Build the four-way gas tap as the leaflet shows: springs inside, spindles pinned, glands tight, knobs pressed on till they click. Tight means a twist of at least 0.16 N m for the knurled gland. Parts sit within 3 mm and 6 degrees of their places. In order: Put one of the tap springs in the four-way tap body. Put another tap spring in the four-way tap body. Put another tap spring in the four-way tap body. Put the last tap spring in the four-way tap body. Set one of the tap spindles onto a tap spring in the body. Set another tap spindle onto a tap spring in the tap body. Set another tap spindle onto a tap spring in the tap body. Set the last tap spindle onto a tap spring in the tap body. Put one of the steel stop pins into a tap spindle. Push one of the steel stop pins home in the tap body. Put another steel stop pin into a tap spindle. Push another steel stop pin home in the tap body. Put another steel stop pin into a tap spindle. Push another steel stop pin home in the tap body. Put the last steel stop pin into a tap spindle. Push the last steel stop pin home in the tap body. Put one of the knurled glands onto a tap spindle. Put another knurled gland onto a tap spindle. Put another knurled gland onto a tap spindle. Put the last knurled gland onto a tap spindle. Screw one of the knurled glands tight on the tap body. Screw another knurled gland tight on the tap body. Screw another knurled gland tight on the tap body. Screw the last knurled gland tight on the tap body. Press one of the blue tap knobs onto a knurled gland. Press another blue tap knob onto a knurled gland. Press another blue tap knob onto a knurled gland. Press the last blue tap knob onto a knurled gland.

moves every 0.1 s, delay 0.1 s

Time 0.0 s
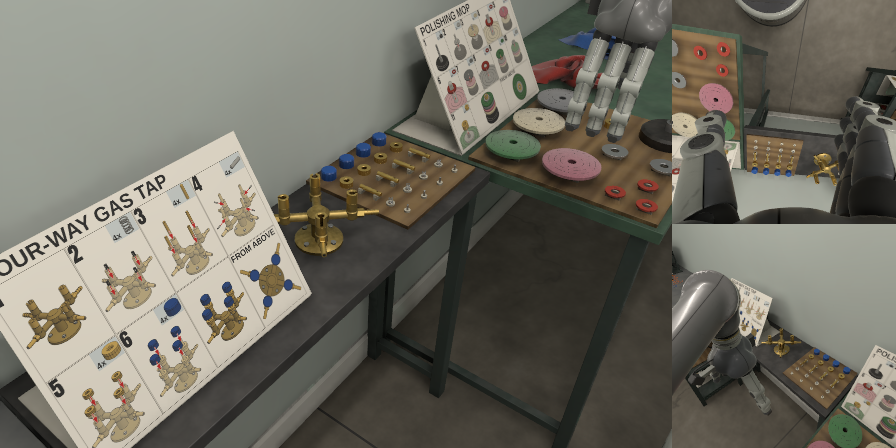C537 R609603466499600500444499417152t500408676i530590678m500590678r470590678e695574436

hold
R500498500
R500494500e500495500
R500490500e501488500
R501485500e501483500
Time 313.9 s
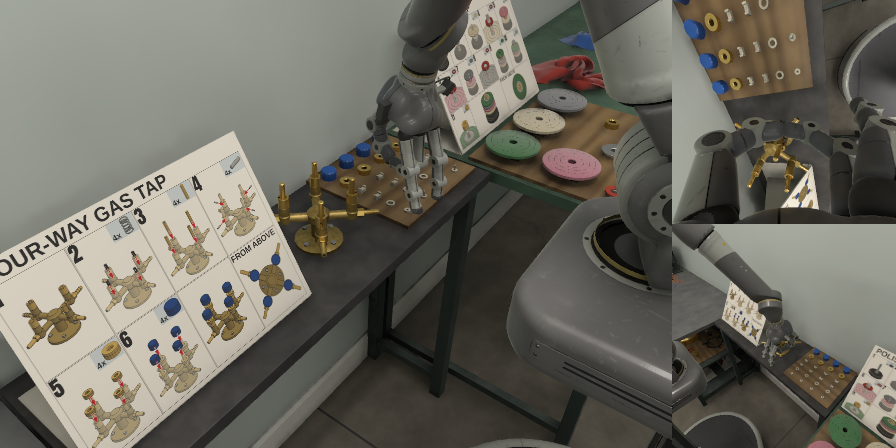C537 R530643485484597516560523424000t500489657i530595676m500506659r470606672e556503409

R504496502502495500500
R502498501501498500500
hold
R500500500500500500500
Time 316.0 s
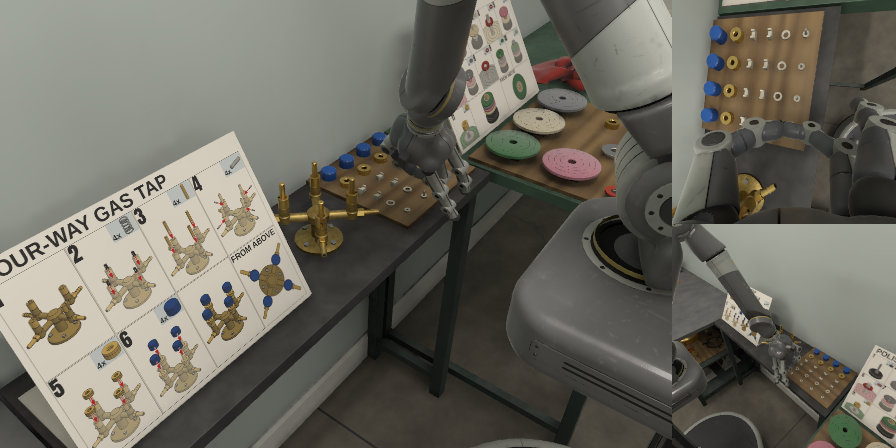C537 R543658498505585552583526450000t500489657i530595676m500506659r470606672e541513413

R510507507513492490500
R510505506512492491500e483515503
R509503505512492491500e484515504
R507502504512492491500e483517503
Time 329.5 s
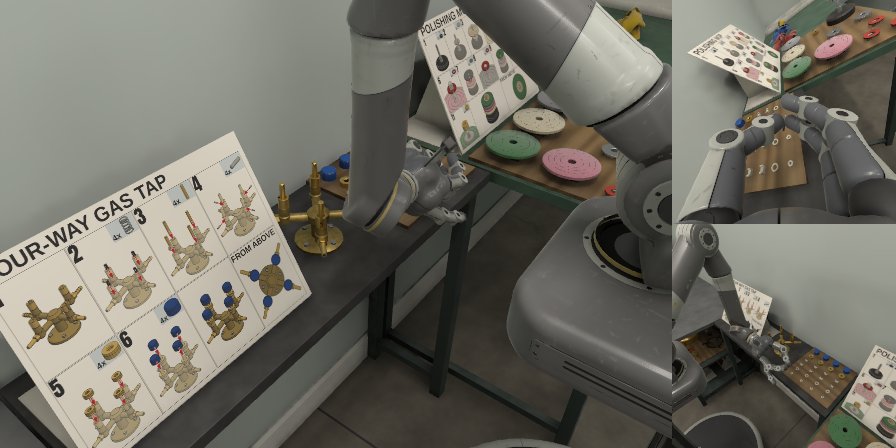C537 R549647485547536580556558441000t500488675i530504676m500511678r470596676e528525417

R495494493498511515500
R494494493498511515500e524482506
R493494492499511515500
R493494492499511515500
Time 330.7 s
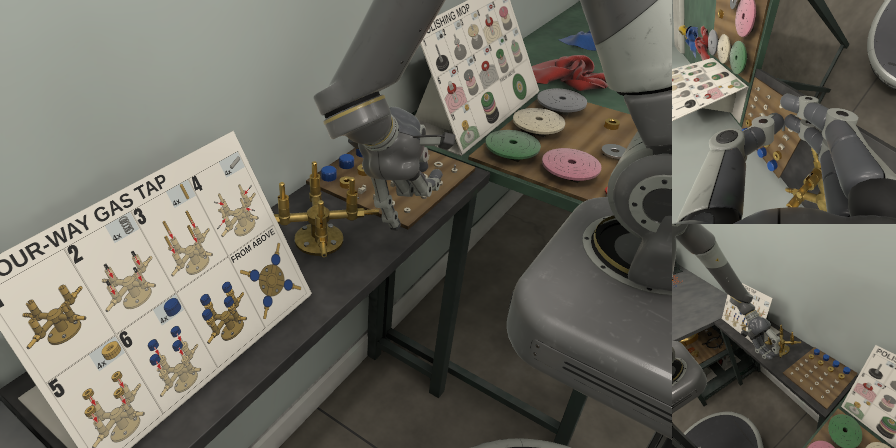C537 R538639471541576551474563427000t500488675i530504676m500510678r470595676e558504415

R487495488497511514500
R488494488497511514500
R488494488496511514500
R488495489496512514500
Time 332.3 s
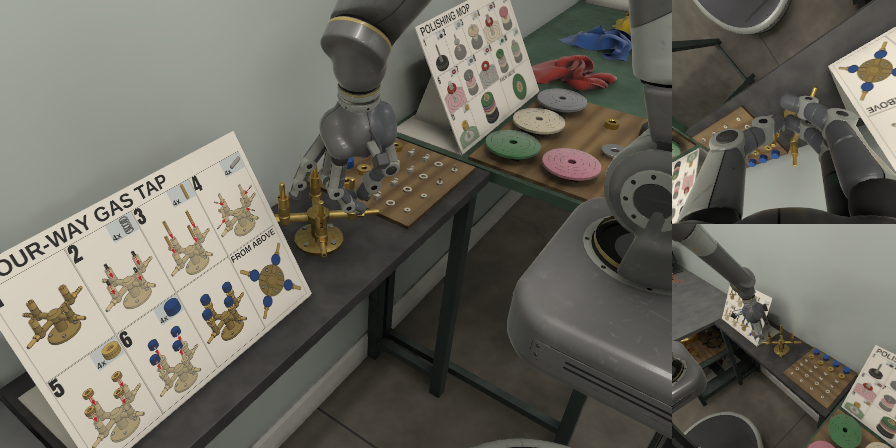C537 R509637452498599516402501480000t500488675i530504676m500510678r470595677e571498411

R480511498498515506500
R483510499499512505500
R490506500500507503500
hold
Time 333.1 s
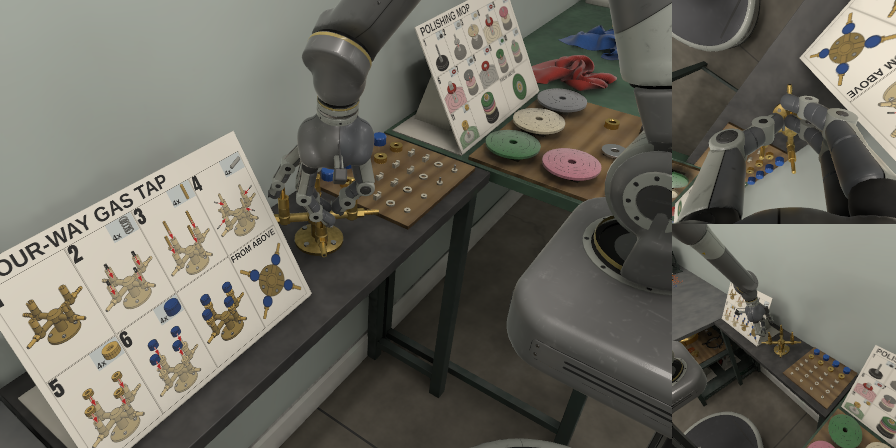C537 R501642452494599515400494498000t500488675i530504676m500510678r470595677e565500414

R493504499499504502500
R495503500499503501500
hold
hold
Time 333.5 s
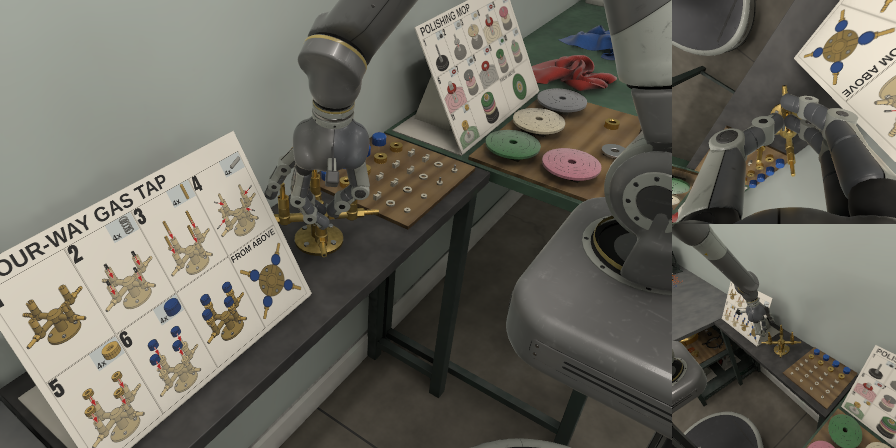C537 R499643452493599515400493502000t500488675i530504676m500510678r470595677e564501414

hold
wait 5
R499503499500499500500
R499507499500496500500
R498511500501494500500
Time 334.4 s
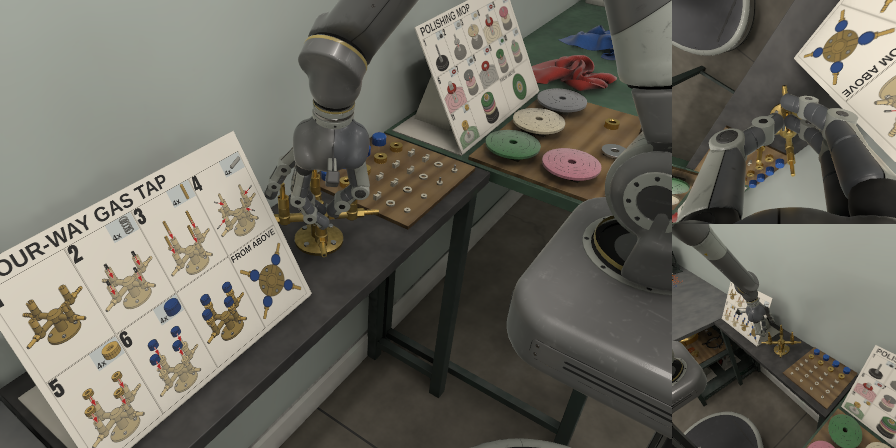C537 R499644452493599515400493501000t500488675i530504676m500510678r470595677e563501415

R498513500501493500500
R498513499500492500500
R498513500500493500500
R498512501500496501500
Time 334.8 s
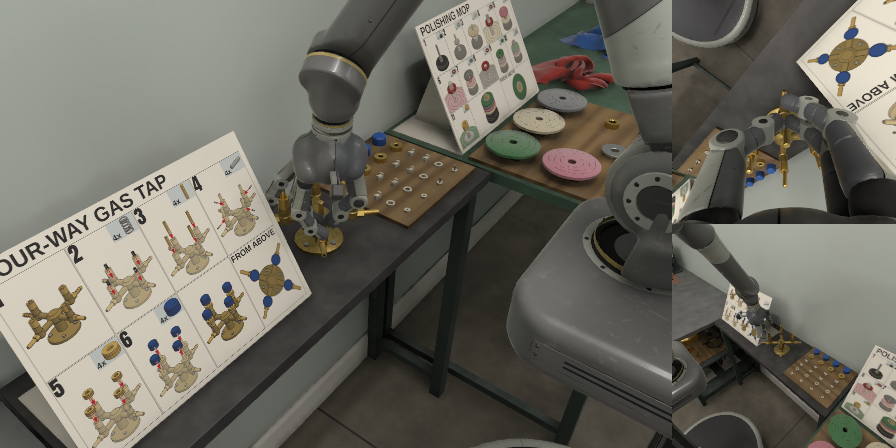C537 R498649451491599514401493489000t500488675i530504676m500510678r470595677e559504418

R499510500
R500507500500500500500
R500505500
hold
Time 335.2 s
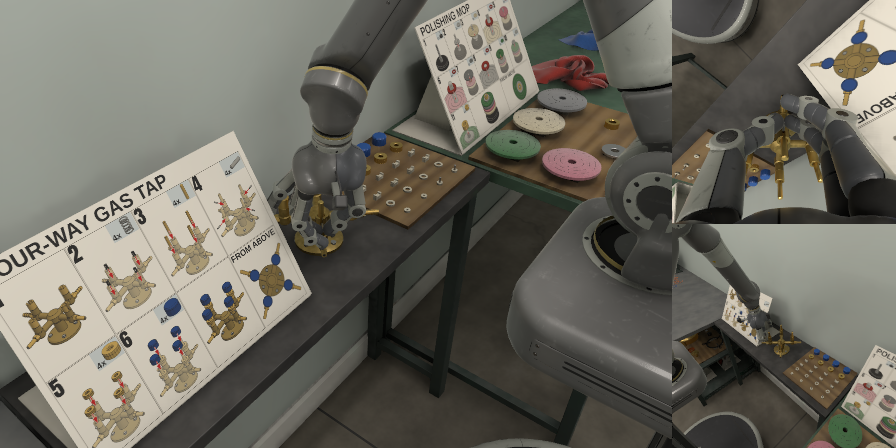C537 R498654452491599514401492487000t500488675i530504676m500510678r470595677e557505420

hold
R500500500
Rt500504499m500491496
hold
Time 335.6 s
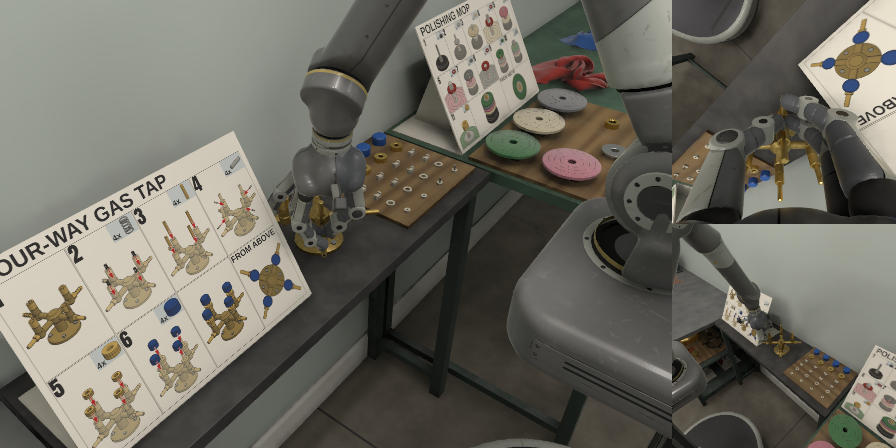C537 R498654452491599514401492487000t500488675i530504676m500510678r470595677e557506420

hold
hold
hold
hold
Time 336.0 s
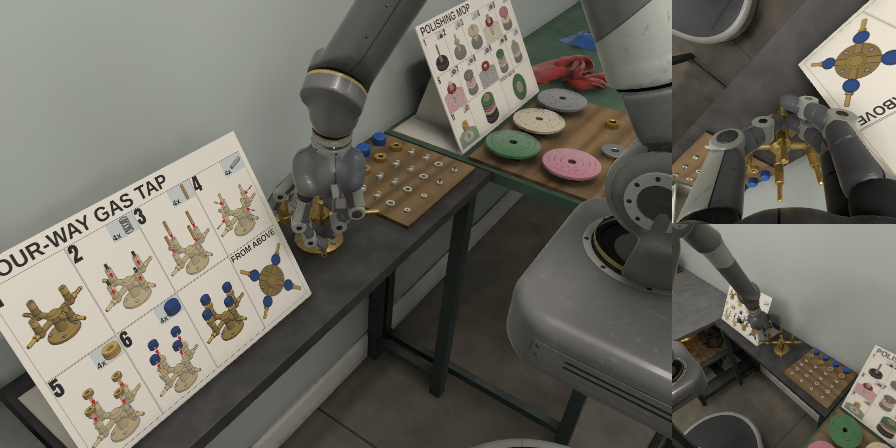C537 R498654452491599514401492487000t500487676i530504676m500510678r470595677e557506420

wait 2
R500500501
R499500502
R499500502
R500500502
hold
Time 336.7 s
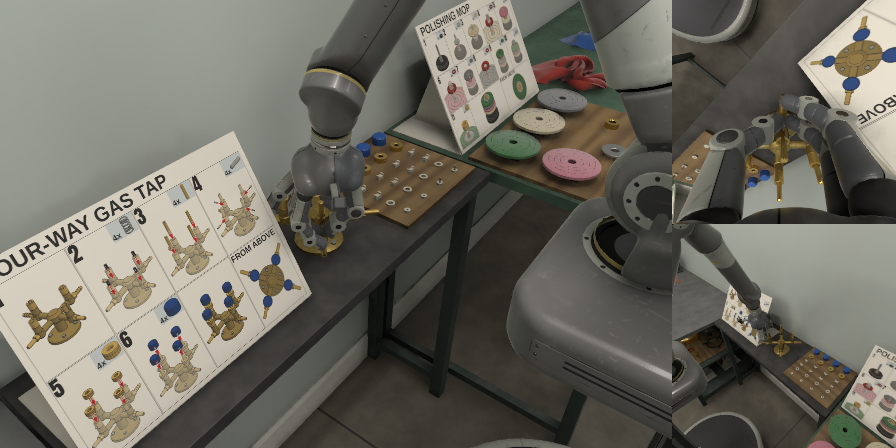C537 R497654453491599514401492487000t500487676i530504676m500510678r470595677e557506420

R500500502
hold
R500499502
R500499502
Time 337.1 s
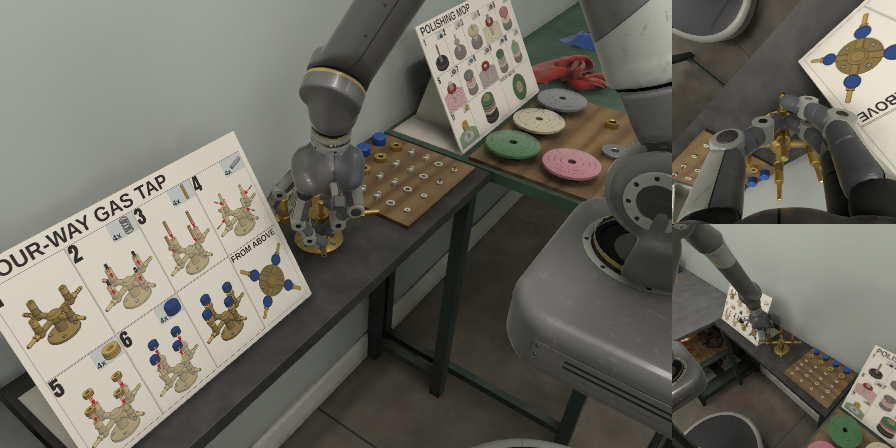C537 R497654453491599514401492487000t500487676i530504676m500510678r470595677e557506421

R500500502
R500500502
R500500502
R500500502
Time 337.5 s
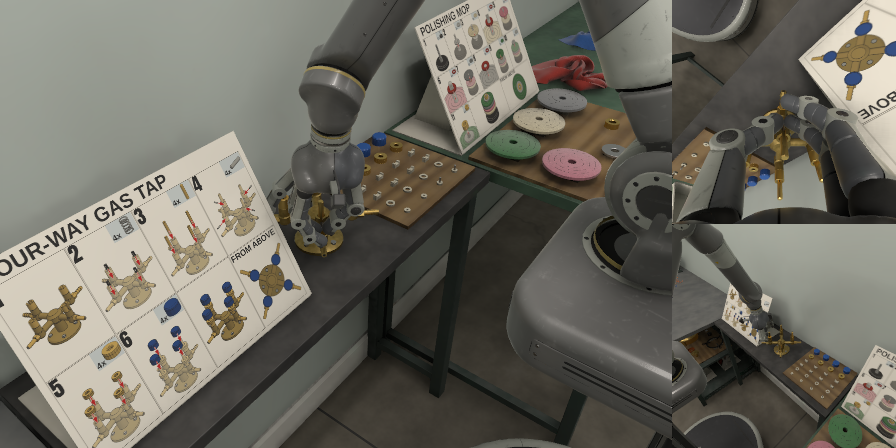C537 R497654454491599514401492487000t500487676i530504676m500510678r470595677e557506421

R500500502
R499500502
R500500502
R500500502
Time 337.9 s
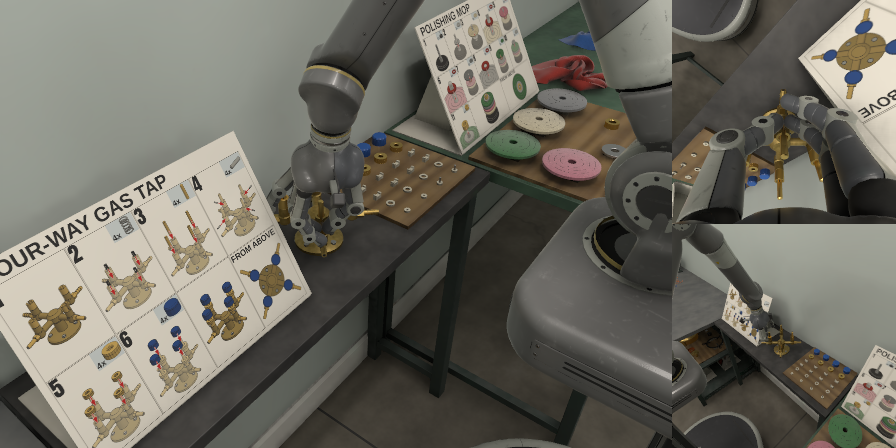C537 R497654454491599514401492487000t500487676i530504676m500510678r470595677e557506421

hold
R500500500
hold
hold
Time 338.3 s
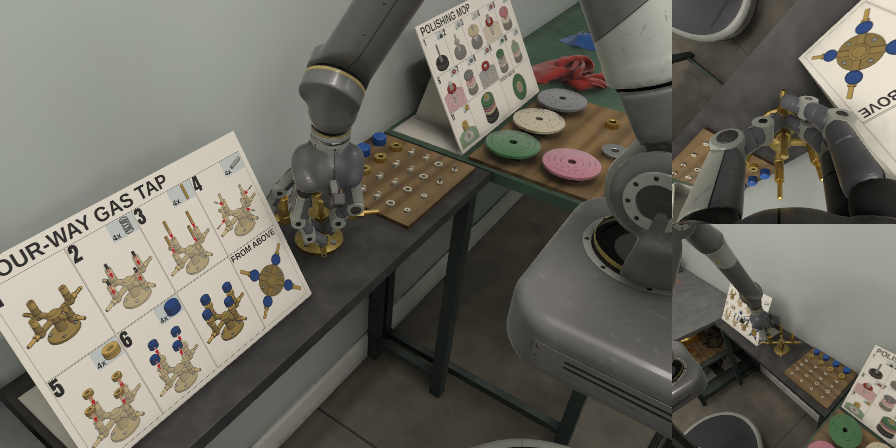C537 R497654454491599514401492487000t500487676i530504676m500510678r470595677e557506421

hold
hold
hold
hold
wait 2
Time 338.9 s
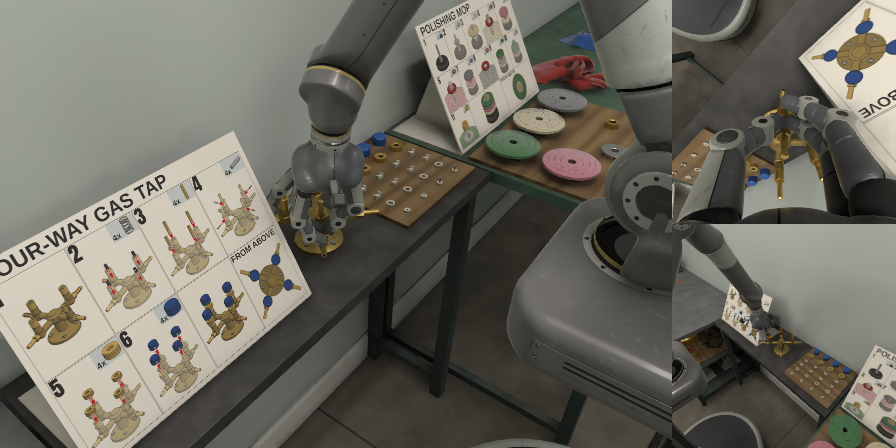C537 R497654454491599514401492487000t500487676i530504676m500510678r470595677e557506421

hold
hold
Rt500507497i500499499m500490496r500501499
R500500501t500511495i500495498m500487494
hold
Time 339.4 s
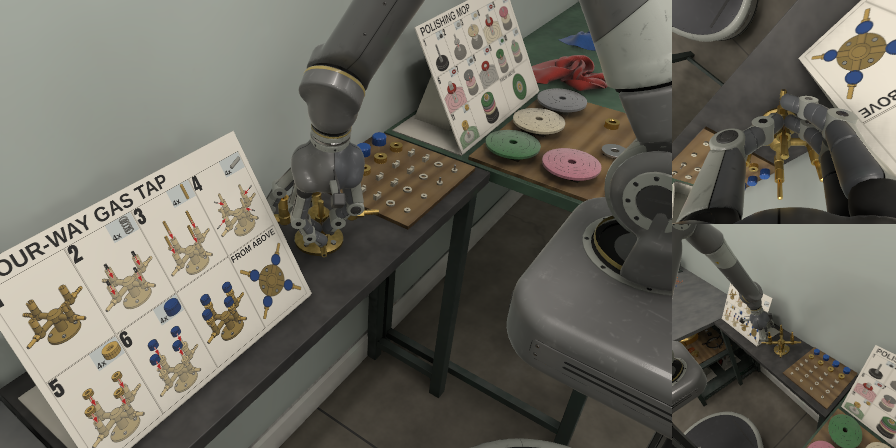C537 R497654454491599514401492487000t500488675i530503675m500510678r470595676e557506421

R500500502
hold
R499500502m500486494r500499500
R499500503
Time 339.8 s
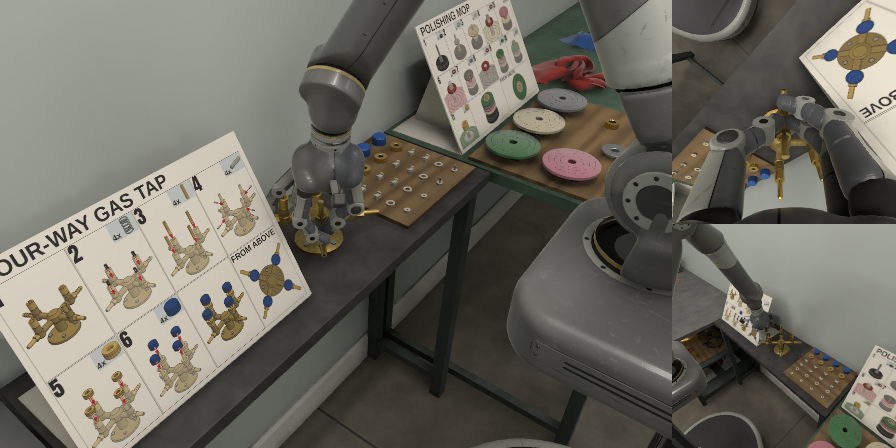C537 R497654454491599514401492487000t500489675i530499674m500510678r470595676e557506422

hold
R499499503
R499499504
hold
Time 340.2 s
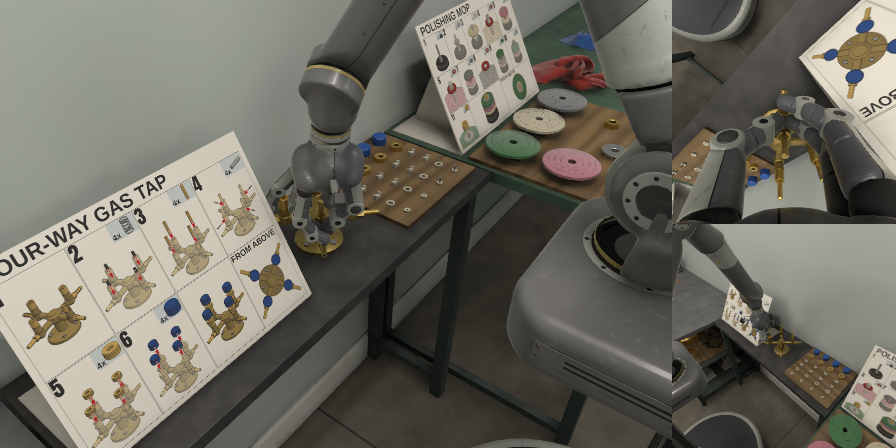C537 R497654455491599514401493487000t500489675i530499674m500510678r470594676e557506422

R499500505
hold
R499500505
hold
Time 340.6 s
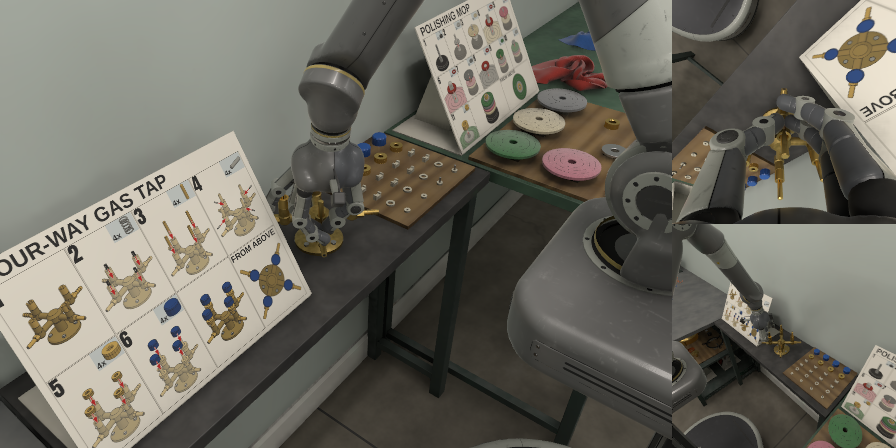C537 R497654455491599514401493487000t500489675i530499674m500510678r470594676e557506422

R499500506
hold
hold
hold
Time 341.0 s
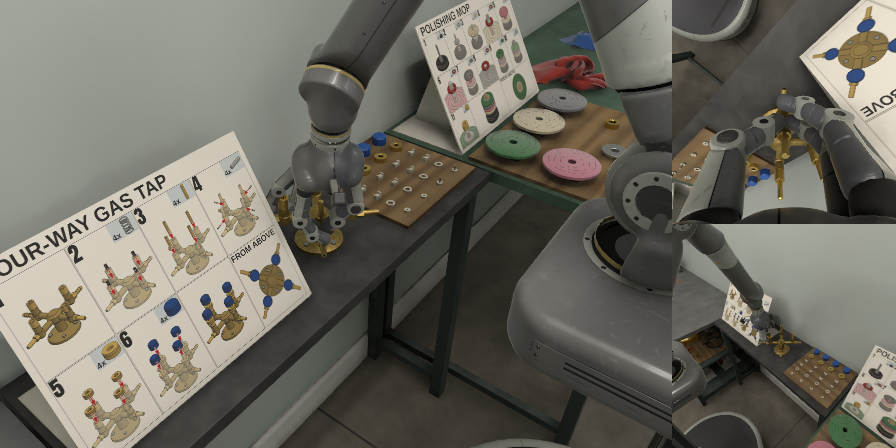C537 R497654455491599514401493487000t500489675i530499674m500510678r470594676e557506422

hold
hold
hold
hold
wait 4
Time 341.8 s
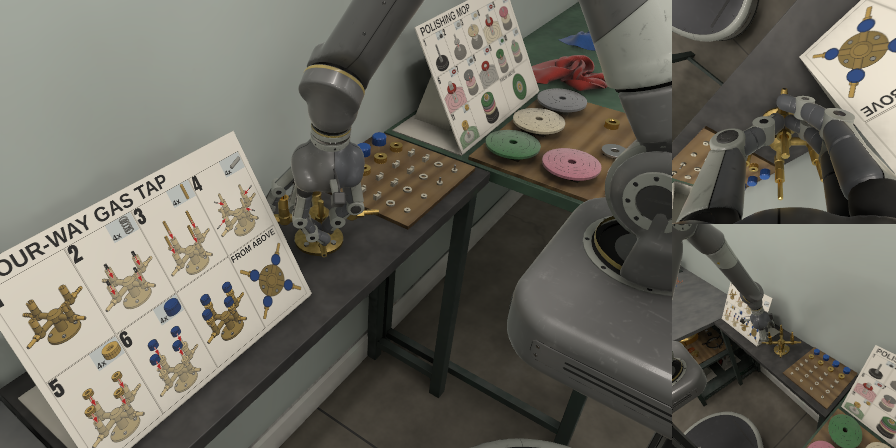C537 R497654455491599514401493487000t500489675i530499674m500510678r470594676e557506422

hold
hold
R499499504
R499499503t500507498m500489496
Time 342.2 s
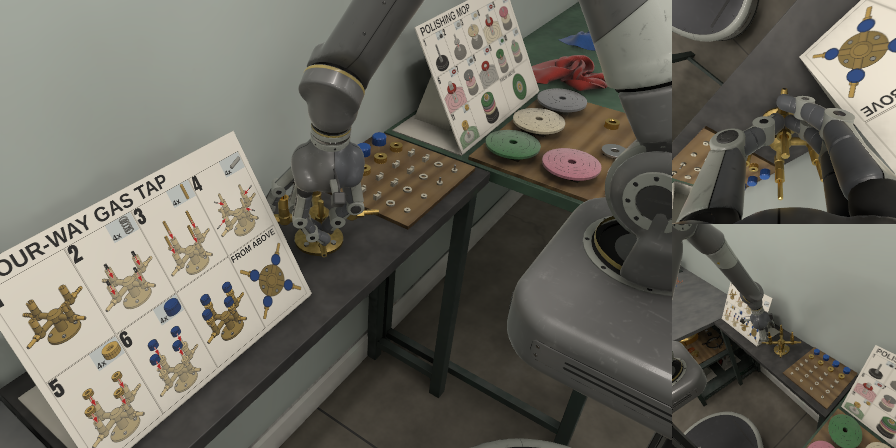C537 R497654455491599514401493487000t500489675i530499674m500510678r470594676e557506422

Rt500502499m500496499
Rt500499500i500501500m500501500
Rt500498500i500502500m500502500
Rt500497499i500504500m500503499
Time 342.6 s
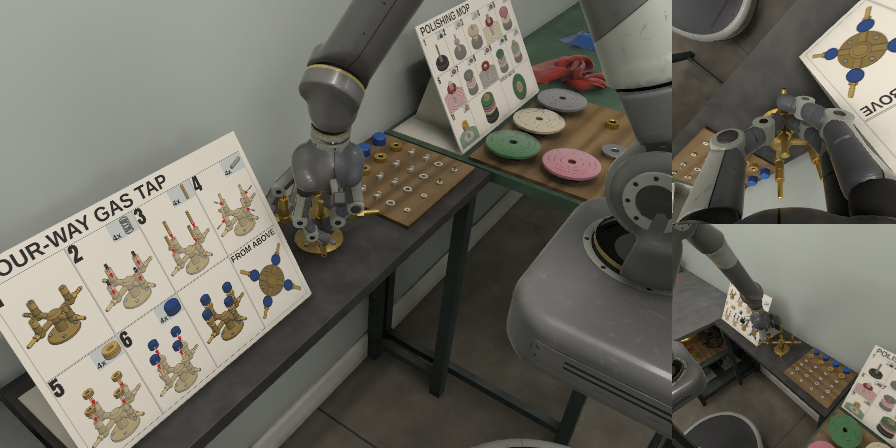C537 R497654455491599514401493487000t500488675i530500674m500511678r470594676e557506422

Rt500497500m500503500
Rt500497500i500505501m500503500r500502499
Ri500503501m500502500
R500500500
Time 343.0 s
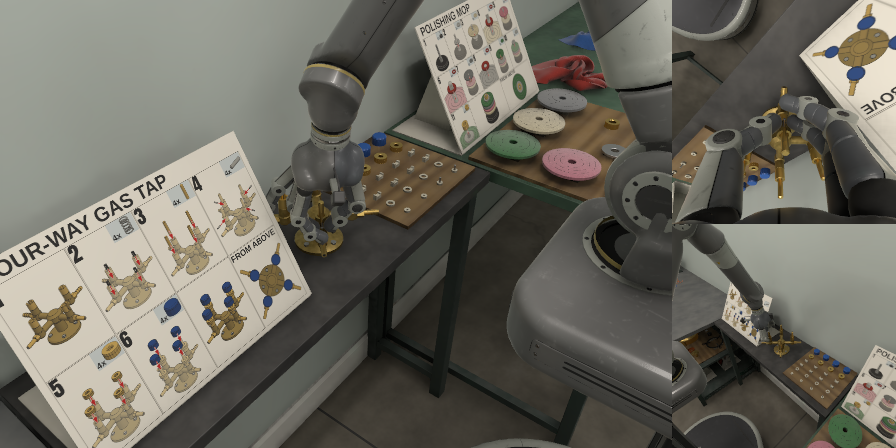C537 R497654455491599514401492487007t500484675i530504674m500515678r470595676e557506422

R500500498m500501500
R500500496
R501500496500502500500t500500499m500499500
R501500497500504500500i500502500r500502499
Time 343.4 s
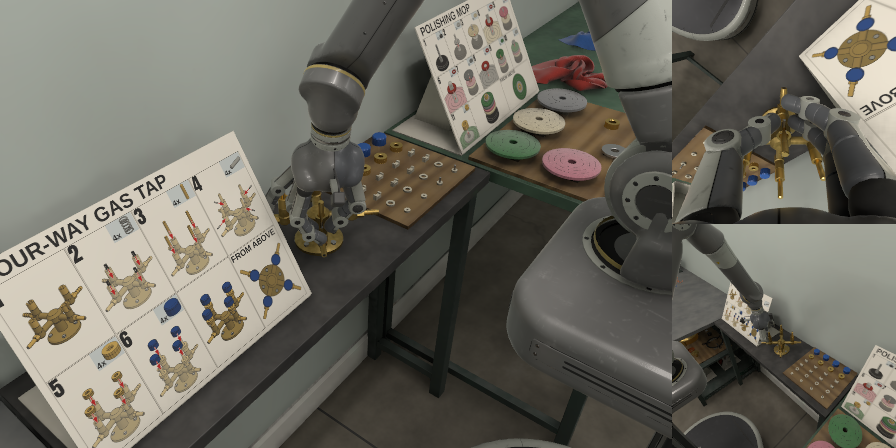C537 R497654454491599514401492488009t500483675i530505675m500516678r470596675e557506421

R501500496500505500500t500501500i500506502r500515492
R501500495500506500500t500500501i500508503r500520489
R501500495500507500500i500507503r500517490
R501500496500507500500t500501501i500503502m500498500r500517487
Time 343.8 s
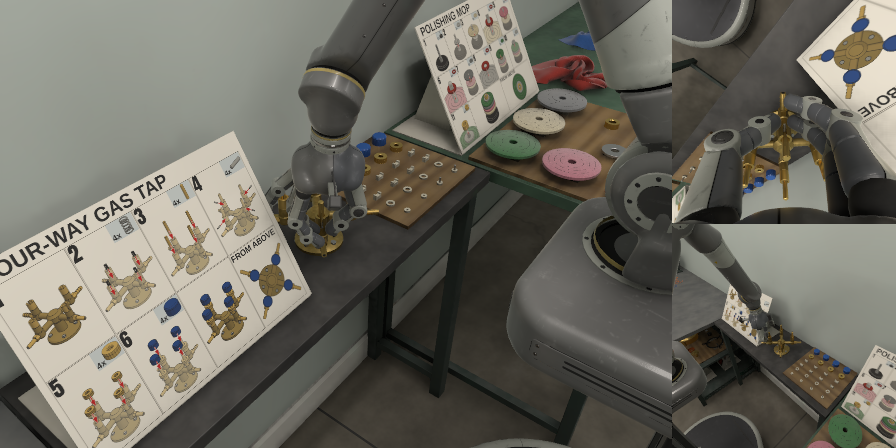C537 R498654453492599515400492496007t500484675i530511677m500515678r470611667e556506419

R503500496500506500500t500502499i500499500m500497499r500510492
R504500498500504500500t500502500i500498500m500497500r500508493
R504500499500502500500t500504500i500496500m500495500
R504500499500502500500i500496501
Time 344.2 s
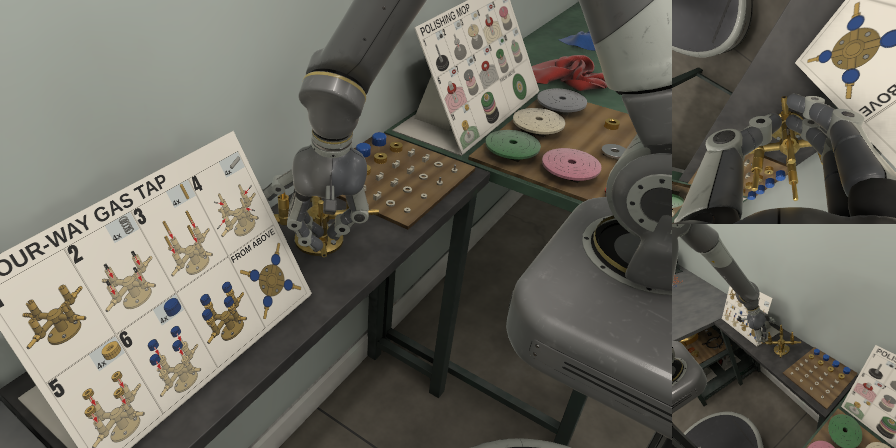C537 R499654451493599515400492504004t500485675i530511678m500512678r470623658e556505417

R503500498t500504500i500496500m500495500
R502501498500501500500t500504500i500497500
Rt500502499i500498499m500498499r500500501
Rt500506498i500495498m500494498r500498502
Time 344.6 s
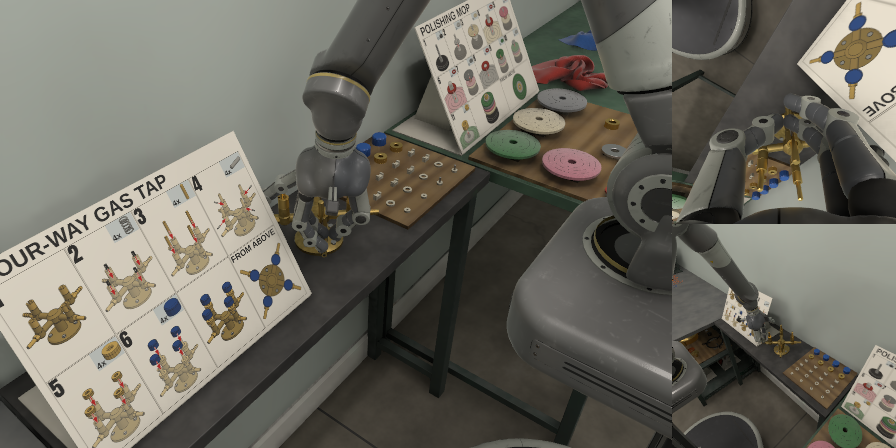C537 R500654451493599516401492506000t500488676i530507678m500509679r470624657e556505417

Rt500511495i500492496m500490496r500494505
Rt500513494i500491496m500488495r500491507
Rr500491507
Rr500494504
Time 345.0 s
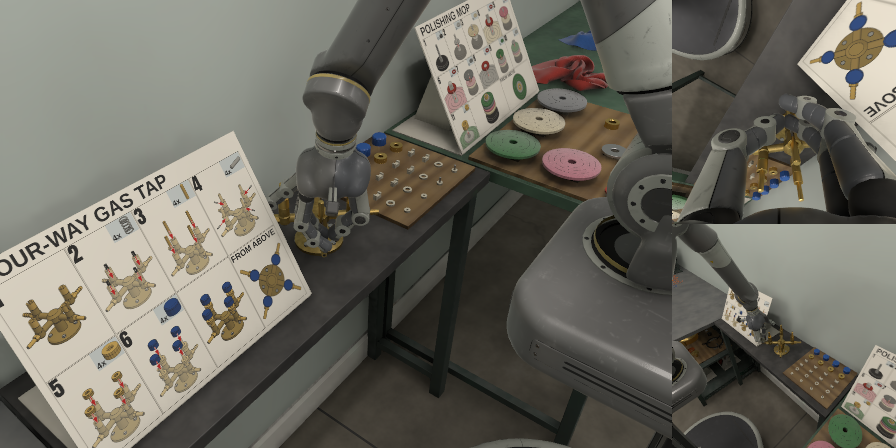C537 R500654451493599516401492506000t500491675i530500674m500509678r470614666e556505417

Rr500497502
hold
Rr500502498
hold
Rr500503498
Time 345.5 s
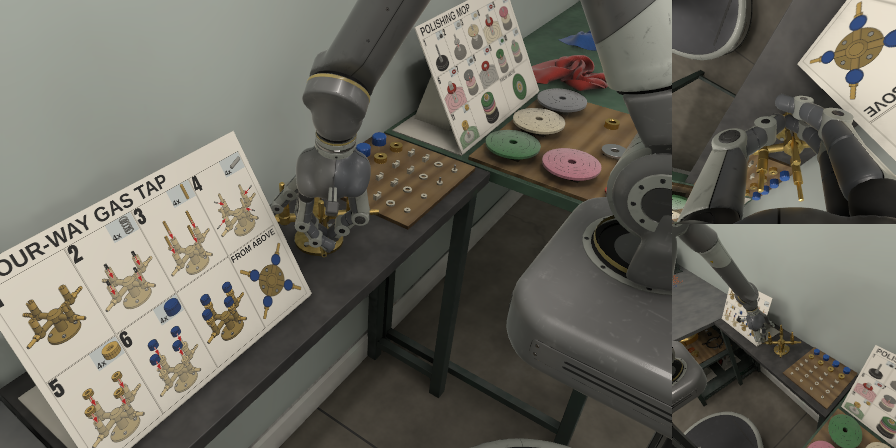C537 R500654451493599516401492506000t500491675i530498674m500509678r470604673e556505417

R500500501
R500499502
R500499502
R500500502
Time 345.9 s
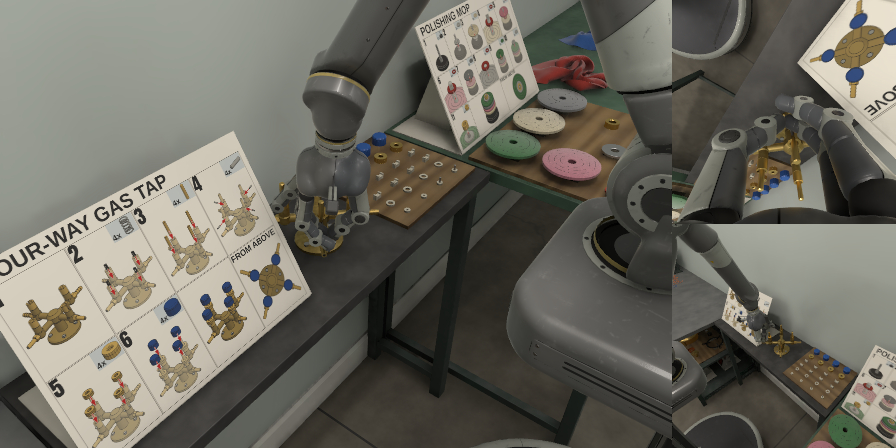C537 R500654451493599516401492506000t500491675i530498674m500509678r470605673e556505417

hold
R500500502
R500499502
R500499503
R499499503
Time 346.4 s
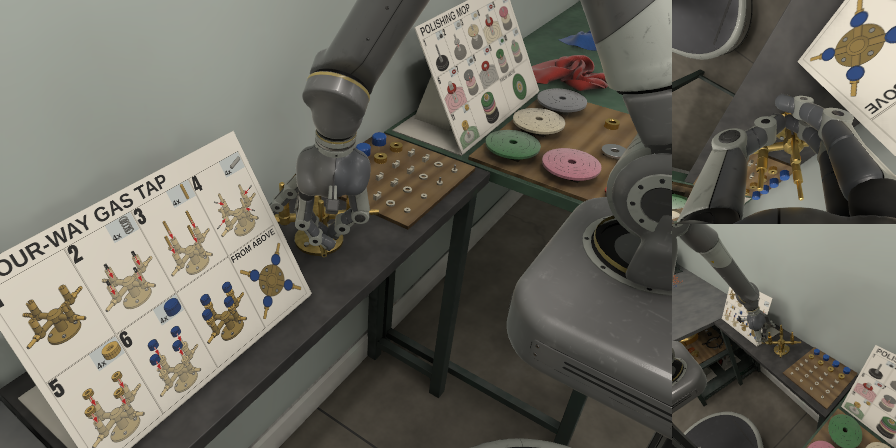C537 R500654452493599516400492506000t500491675i530498674m500509678r470605672e556505417

R499499503
R499500504
R500500505
R500500505
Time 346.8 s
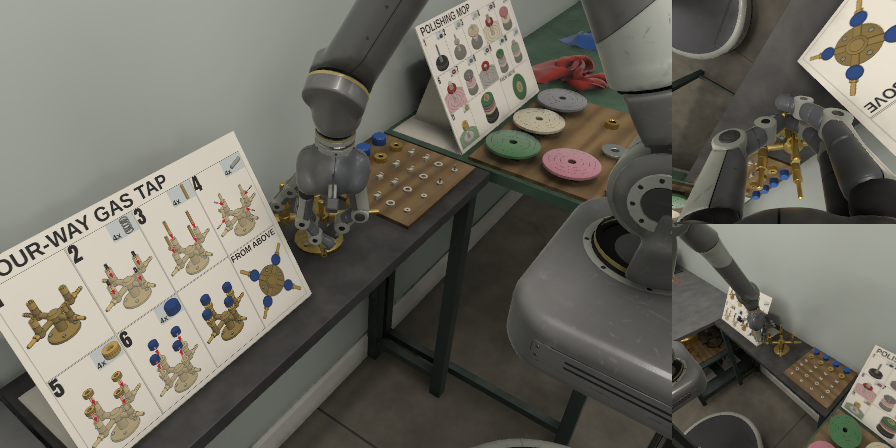C537 R500654452493599515400492506000t500491675i530498674m500508678r470605672e556505418

R499499506
hold
R499500507
hold
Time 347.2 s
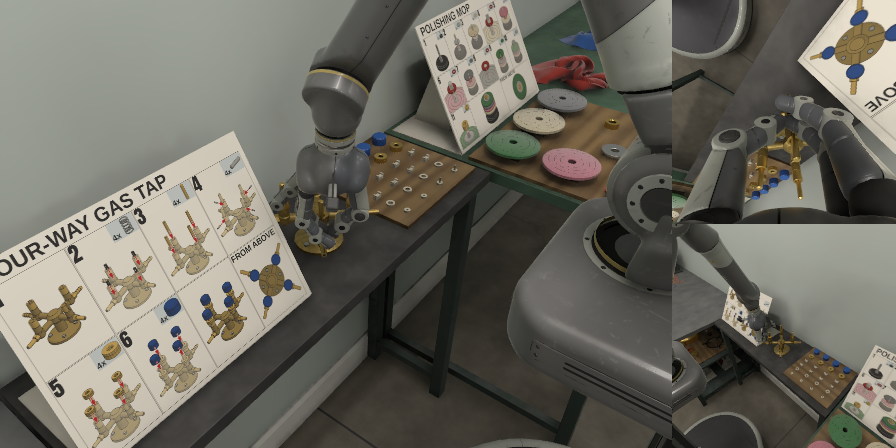C537 R500654452493599515400492506000t500491675i530498674m500508678r470605672e556505418

R499499507
R499499507500501500500
R499500507
hold
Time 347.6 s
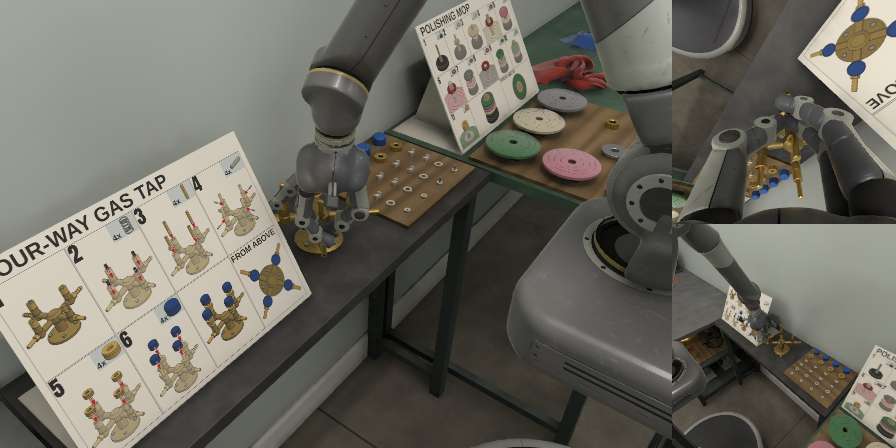C537 R500654453494599515400493506000t500491675i530498674m500508678r470605672e556506419

hold
R499499507
hold
hold
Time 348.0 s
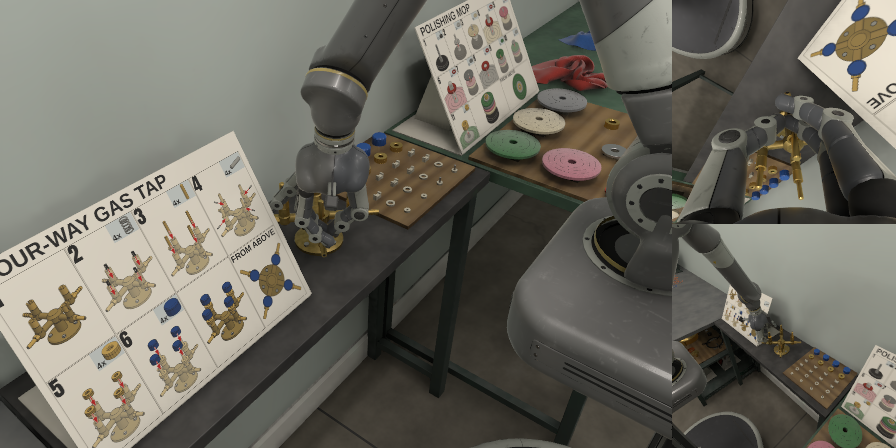C537 R500654453494599515400493506000t500491675i530498674m500508678r470605672e556506419

R500499502
R501498497
R502492496
R502485496
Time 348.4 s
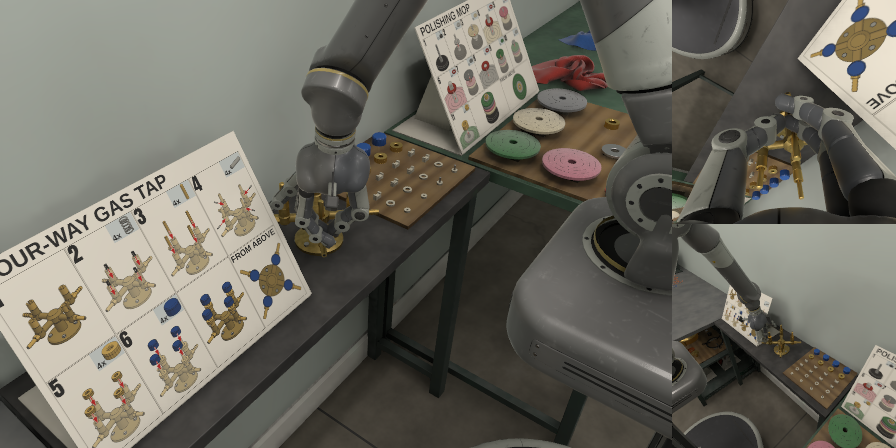C537 R500653453493599515400492506000t500491675i530498674m500509678r470605672e557504417

R504477498
R506473500501499499500
R510477501503494497500
R512484501505488494500
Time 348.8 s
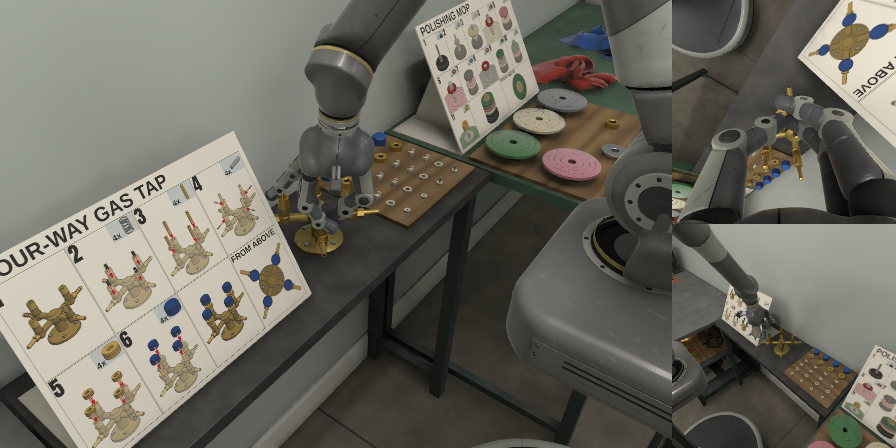C537 R503643452494598517400493504000t500491675i530498674m500509678r470605672e565500412

R514489502506486493500
R515491502506485492500
R515491502506485491500
R515492503507485491500
